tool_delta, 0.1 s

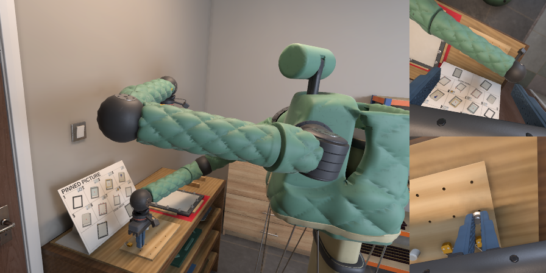R -230 738 959, 0 100 -1, -34 -1 -94, 10. L -156 283 1113, 0 100 0, -15 0 -99, 110. Base. Camera 794, 2 25 97, 100 -6 0

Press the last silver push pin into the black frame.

R488474475500500500490 L500500500500500500500 B500500500
